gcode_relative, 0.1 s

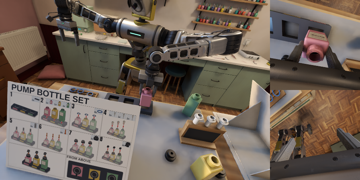R 300 -360 249, 0 0 -100, 0 -100 0, 110. L 354 217 135, 1 0 -100, -32 95 0, 55. Base. Camera 837 343 533, -73 -30 -62, -45 88 11

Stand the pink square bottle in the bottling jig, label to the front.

T2 G91 G1 X-0.2 Y-0.2 Z-0.8 A0.0 B0.0 C0.0 S52.4
